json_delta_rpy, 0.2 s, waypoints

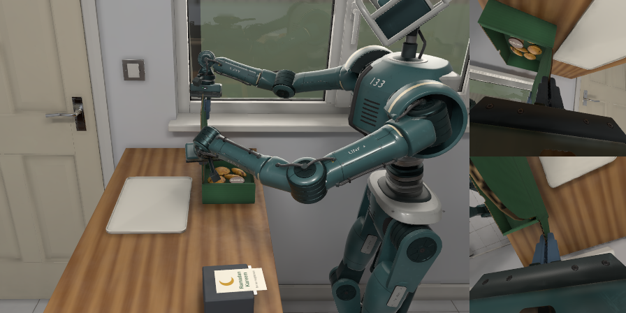R 595 -387 205, 2 18 -98, 99 -13 0, 3. L 587 -45 182, 11 -76 -64, 99 15 0, 3. Base. Camera 507 1181 765, -1 -91 -42, -100 1 1

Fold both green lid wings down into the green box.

{"right": {"position": {"x": -7.4, "y": 1.5, "z": 0.0}, "rotation": {"roll": 0.0, "pitch": 0.0, "yaw": -9.8}, "grip": 0.04}, "left": {"position": {"x": -10.4, "y": -2.5, "z": 0.0}, "rotation": {"roll": -0.3, "pitch": 0.5, "yaw": 9.5}, "grip": 0.04}}
